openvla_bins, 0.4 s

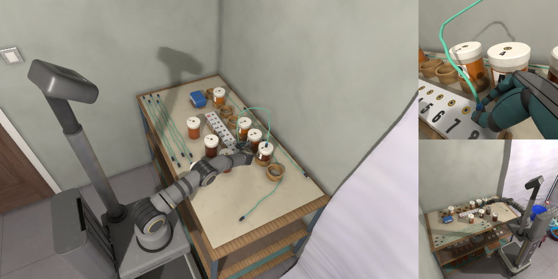R 168 32 1495, -50 -3 86, 81 -37 46, 8, tips 16 24 104, 14 52 106, 6 38 53. Base. Camera 1187, 0 -68 -73

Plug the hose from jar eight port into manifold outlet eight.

128 125 126 128 128 128 35 127 130 128 128 126 128 128 129 131 128 128 128
